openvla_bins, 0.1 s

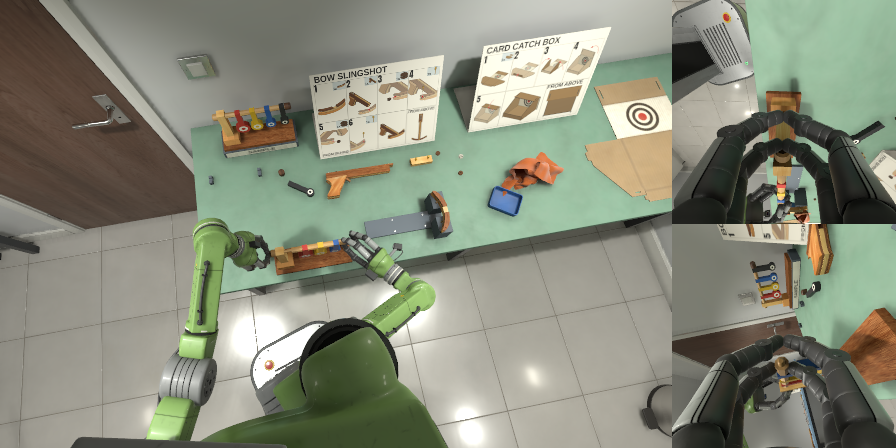R 39 46 1095, -75 -59 28, -3 45 89, 0, tips 18 -7 146, 18 6 146, -18 11 147, -18 -16 147. L -217 90 1067, 25 23 94, -18 -94 28, 0, tips 19 6 146, 18 -7 146, -18 -8 146, -18 5 146. Base. Camera 2052, 0 -28 -96

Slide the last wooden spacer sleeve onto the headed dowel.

123 129 128 128 128 128 0 128 128 128 128 128 128 128 128 128 128 128 128 128 128 128 128 128 128 0 128 128 128 128 128 128 128 128 128 128 128 128 128 128 128
